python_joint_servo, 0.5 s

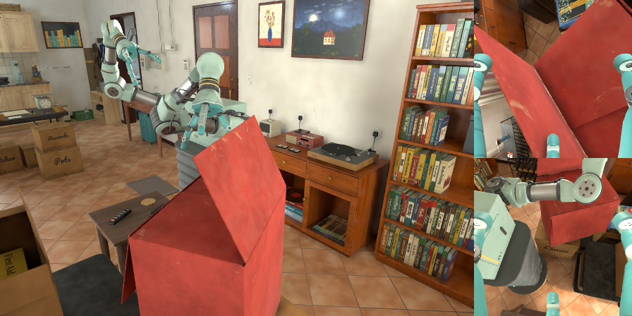R joints 111 29 -34 88 -92 127 -111, 333 -83 1559, -13 77 -63, 92 -14 -37, 142, tips 0 -82 147, 71 41 147, -71 41 147. L joints 101 -4 45 104 43 143 134, 439 507 1404, 41 43 -80, 33 -89 -31, 142, tips 0 82 147, 71 -41 147, -71 -41 147. Torso joints 489. Camera 927 1199 1672, -61 -70 -35, -75 66 -1
right.servo_j([1.940, 0.499, -0.587, 1.530, -1.610, 2.214, -1.929])
right.gripper.move(0.142)
right.move_thumb(0.000, -0.082, 0.147)
right.move_index(0.071, 0.041, 0.147)
right.move_middle(-0.071, 0.041, 0.147)
left.servo_j([1.767, -0.075, 0.778, 1.813, 0.747, 2.488, 2.333])
left.gripper.move(0.142)
left.move_thumb(0.000, 0.082, 0.147)
left.move_index(0.071, -0.041, 0.147)
left.move_middle(-0.071, -0.041, 0.147)
torso.move(0.489)

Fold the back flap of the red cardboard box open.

right.servo_j([1.942, 0.499, -0.589, 1.526, -1.611, 2.216, -1.932])
left.servo_j([1.853, 0.188, 0.907, 1.727, 0.883, 2.297, 1.905])
